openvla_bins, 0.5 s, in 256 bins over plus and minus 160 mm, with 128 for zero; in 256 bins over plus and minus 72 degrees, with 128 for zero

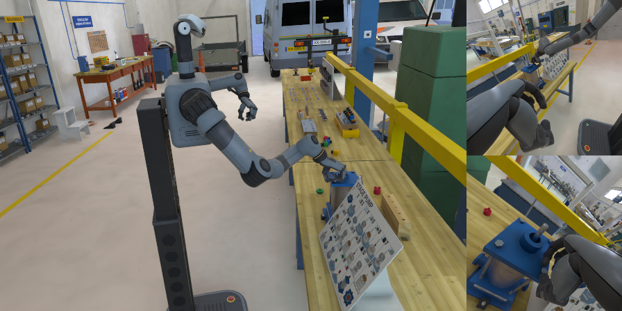R 448 119 1504, 14 92 36, 97 -6 -23, 4, tips 17 32 107, 25 60 109, 6 44 75, -13 41 66. L 64 -186 1855, -22 97 5, -75 -20 63, 10, tips 18 -28 108, 26 -65 109, 6 -44 74, -13 -40 67. Base. Camera 933, -7 -92 -38

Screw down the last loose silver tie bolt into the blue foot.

127 129 128 130 150 137 1 130 137 123 128 118 122 128 128 125 128 128 126 128 128 128 128 128 128 27 128 128 128 128 128 128 128 128 128 128 128 128 128 128 128
